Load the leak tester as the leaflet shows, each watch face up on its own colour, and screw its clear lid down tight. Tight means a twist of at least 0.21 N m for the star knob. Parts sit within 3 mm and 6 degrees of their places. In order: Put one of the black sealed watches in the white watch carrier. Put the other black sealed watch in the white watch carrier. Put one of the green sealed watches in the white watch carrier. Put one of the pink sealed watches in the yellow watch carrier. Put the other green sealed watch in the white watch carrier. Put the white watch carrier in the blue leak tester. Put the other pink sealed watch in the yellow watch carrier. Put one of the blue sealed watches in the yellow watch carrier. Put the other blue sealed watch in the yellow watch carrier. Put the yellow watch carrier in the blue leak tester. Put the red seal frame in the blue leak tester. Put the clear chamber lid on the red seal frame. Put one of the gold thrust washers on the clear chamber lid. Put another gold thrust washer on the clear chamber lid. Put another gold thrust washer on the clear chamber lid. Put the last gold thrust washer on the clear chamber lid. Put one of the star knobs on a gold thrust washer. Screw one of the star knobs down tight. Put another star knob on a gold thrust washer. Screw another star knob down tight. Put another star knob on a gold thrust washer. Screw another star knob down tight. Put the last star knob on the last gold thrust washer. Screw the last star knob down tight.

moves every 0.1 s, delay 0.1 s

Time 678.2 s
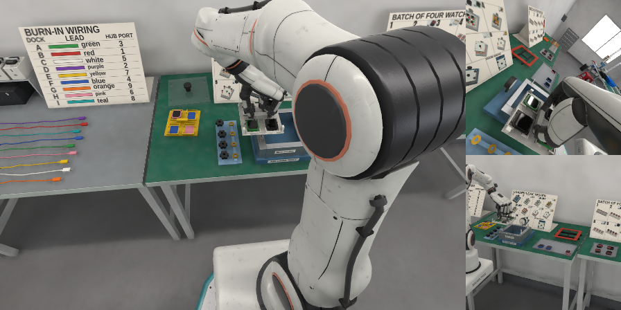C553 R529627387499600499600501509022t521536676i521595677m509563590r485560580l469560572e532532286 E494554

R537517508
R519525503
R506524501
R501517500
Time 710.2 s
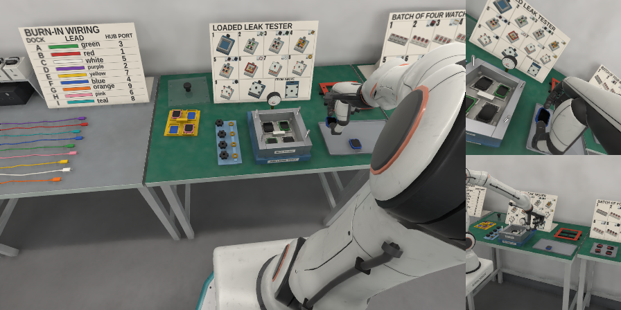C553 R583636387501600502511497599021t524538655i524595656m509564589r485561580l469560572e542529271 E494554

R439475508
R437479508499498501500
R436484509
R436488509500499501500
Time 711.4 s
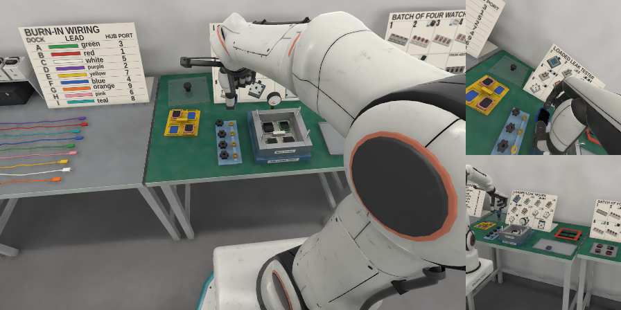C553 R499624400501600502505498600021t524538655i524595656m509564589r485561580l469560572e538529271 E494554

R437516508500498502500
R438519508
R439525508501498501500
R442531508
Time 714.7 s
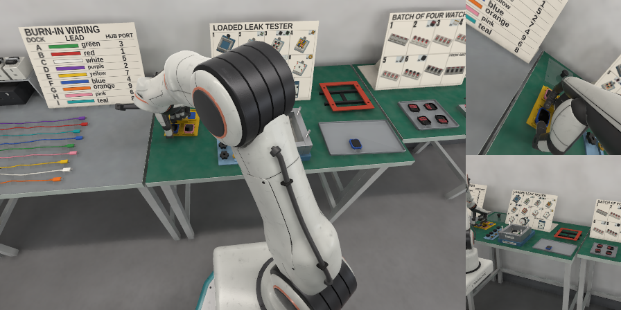C553 R445666405499600496502504600021t523537654i524595656m509564589r486561579l469560572e507546307 E494554

R501502499506500500500
R501501499505500500500
R501501499
hold
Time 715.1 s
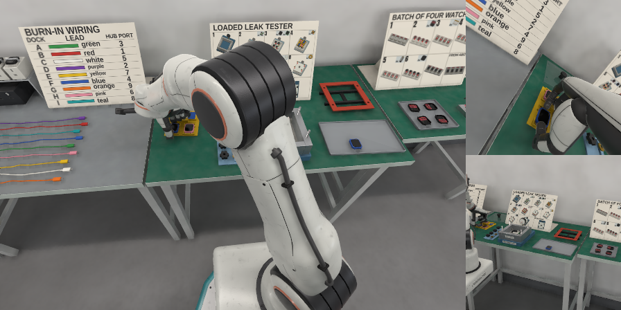C553 R445666405499600502501498600021t523537654i524595656m509564589r486561579l469560572e507545305 E494554

hold
R501499499
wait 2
R501499500
Rt502507498i501494498
R501500500t500503499i500498499
R502501500t500499500i500501500
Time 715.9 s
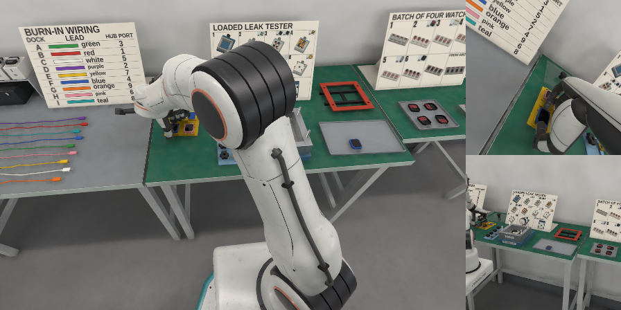C553 R445666405499600502501498600021t523537655i524595657m509564589r486561579l469560572e507545305 E494554

hold
Rt500498500i500503500
Rt499497500
Ri499503500
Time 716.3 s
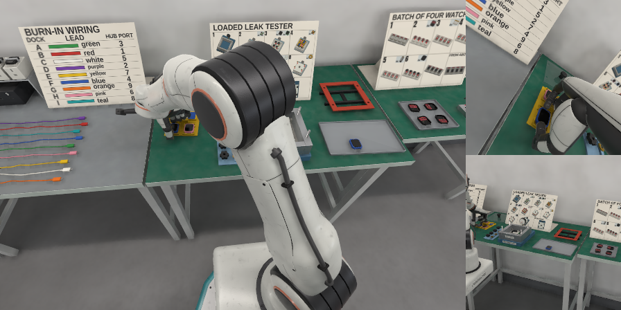C553 R445666405499600502501498600022t523536654i524596656m509564589r486561579l469560572e507545305 E494554

Ri499503501
hold
hold
Rt500501500
R501493499i499502501
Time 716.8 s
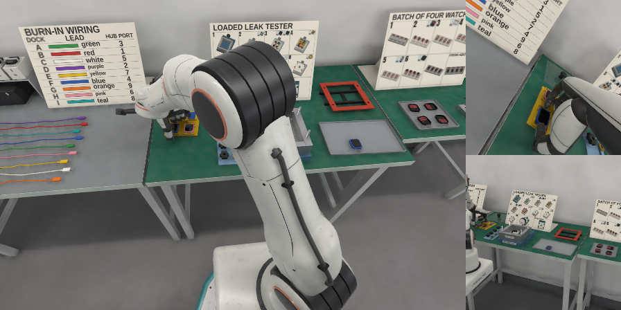C553 R445666405499600502502498600026t523533654i524598656m509564589r486561579l469560572e507545305 E494554

R502485499
R506474499i500501500m500499505r500498503l501498503
R512466498500502500500i500499499m500499508r500499505l500498505
R525461496500507500500t501500500m500500508r500496506l501497508
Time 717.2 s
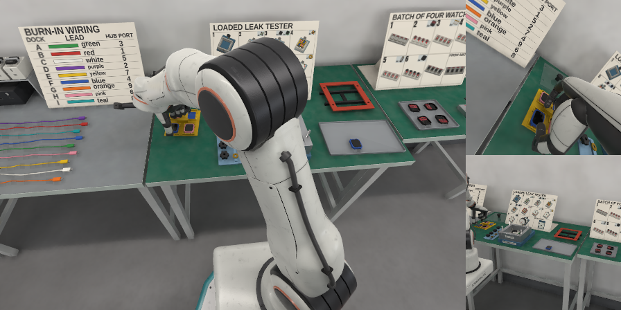C554 R447658405499600502502498600026t523534655i523600657m509563592r486560581l469558574e509543303 E494554

R539461495500513500500m500500508r500498508
R551465494499516500500m500499507r500500505l501500504
R560471493499517499500m500499506r500501505l501500502
R564477492499517499500r500500503l500500502
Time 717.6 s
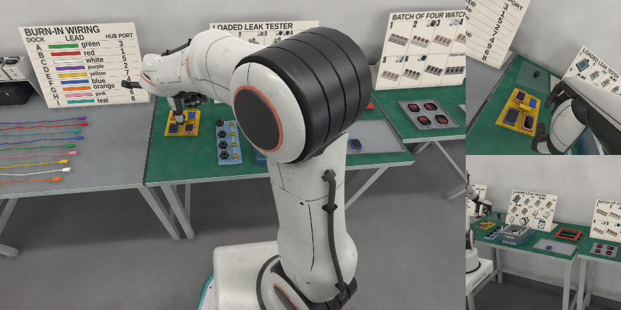C553 R465643403498600502521498598025t524534655i523599656m509562603r486558589l469556581e519536294 E494554

R566481492499517499500r500500503l500500502
R566485492499517499500r500499502l500500502
R568487492499517498500r500499502
R568490492499517498500l501499501
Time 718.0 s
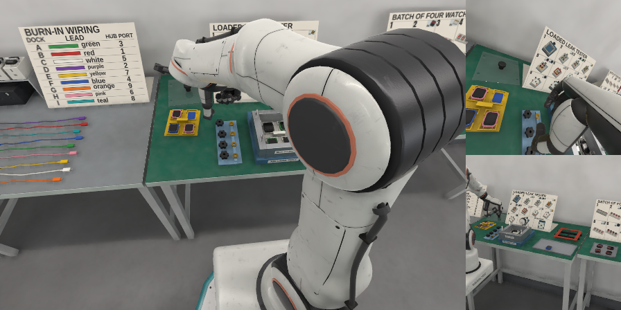C553 R494635400498600502545499589025t524534655i523599656m509562605r486557593l469556584e530532284 E494554

R568492492500516498500l501499501
R569495492500516498500
R569496492499516498500
R569499492499516498500
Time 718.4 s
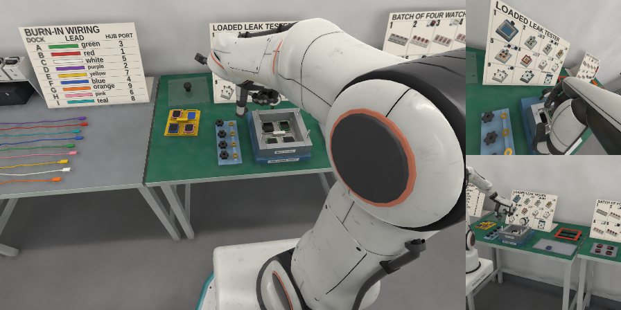C553 R523632397499600502565499576025t524534655i523599656m509562605r486557594l470555585e536530276 E494554

R569500492500516498500
R569503492500516498500
R568504492500516498500
R568506492499517498500
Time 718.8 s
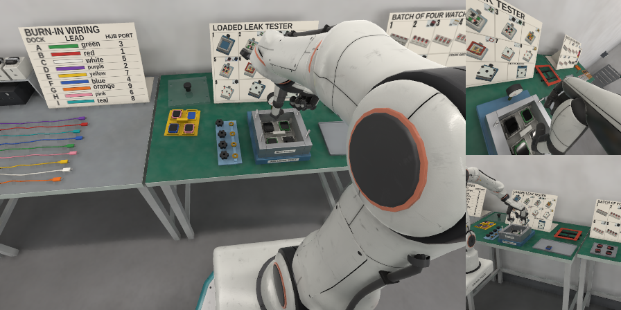C553 R553633393499600502581500558025t524534655i523599656m509562605r486557594l470555585e539530273 E494554

R568508492499517498500
R568511493500517498500
R566514493500517498500
R566518492500517497500
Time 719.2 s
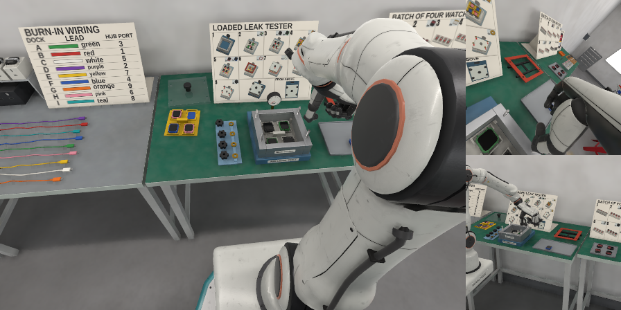C553 R582637390499600501593501537025t524534655i523599656m509562605r486557594l470555585e541530278 E494554

R565522492500518497500
R557527493500516498500
R549530495500513498500
R536532496500509498500
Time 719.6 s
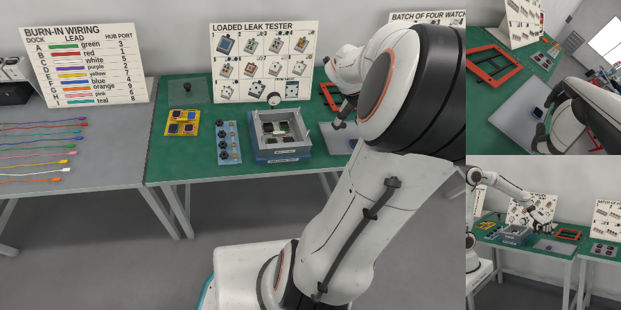C553 R608647387499600500599501513025t524534655i523599656m509562605r486557594l470555585e546533290 E494554

R523530497500505498500
R512524498
R505517499
R501509500
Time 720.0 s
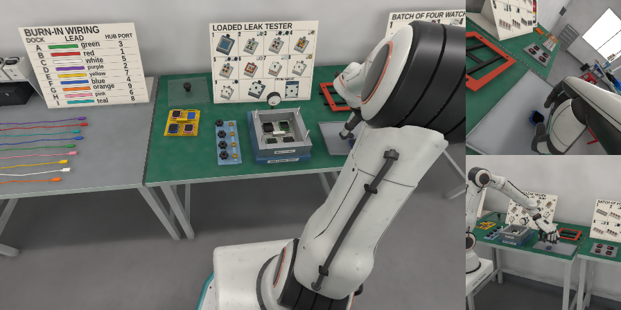C553 R617659386500600500600500507025t524534655i523599656m509562605r486557594l470555585e552536299 E494554

hold
hold
R500500499500501499500
hold
